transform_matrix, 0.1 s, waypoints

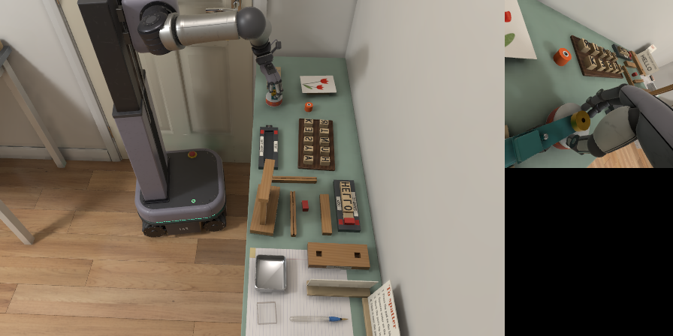R 442 -92 53, 0 1 -100, 38 -92 0, 37, tips 12 14 104, 20 64 105, 5 64 105, -8 34 55. Base. Camera 234 -1249 1075, 7 61 -79, 99 -11 0
matrix: 0.924 0.382 -0.001 0.442 0.382 -0.924 0.005 -0.092 0.001 -0.005 -1.000 0.053; gripper: 0.037; thumb: 0.012 0.014 0.104; index: 0.020 0.064 0.105; middle: 0.005 0.064 0.105; ring: -0.008 0.034 0.055
base: 0.000 0.000 0.000

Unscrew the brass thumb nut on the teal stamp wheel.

matrix: 0.976 -0.218 -0.002 0.442 -0.218 -0.976 -0.003 -0.092 -0.001 0.003 -1.000 0.053; thumb: 0.013 0.015 0.104; index: 0.020 0.065 0.105
base: 0.000 0.000 0.001
